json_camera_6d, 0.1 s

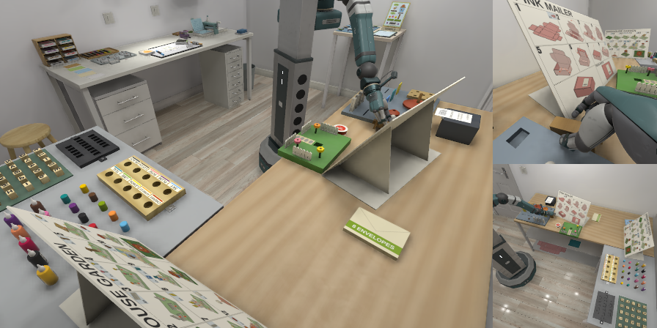R 568 -162 1038, 57 81 18, -55 53 -65, 24, tips 15 20 125, 15 73 125, 6 44 74. Base. Camera 1357, -2 -79 -62
{"arm": {"position": [0.568, -0.162, 1.038], "rotation": [0.618, -0.273, -0.738, -0.547, 0.525, -0.652], "gripper": 0.024, "thumb": [0.015, 0.020, 0.125], "index": [0.015, 0.073, 0.125], "middle": [0.006, 0.044, 0.074]}, "base": [0.000, 0.000, 0.000]}

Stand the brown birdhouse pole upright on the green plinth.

{"arm": {"position": [0.568, -0.162, 1.038], "rotation": [0.618, -0.274, -0.737, -0.545, 0.527, -0.652], "gripper": 0.018, "thumb": [0.015, 0.027, 0.125], "index": [0.015, 0.068, 0.125], "middle": [0.006, 0.044, 0.074]}, "base": [0.000, 0.000, 0.000]}
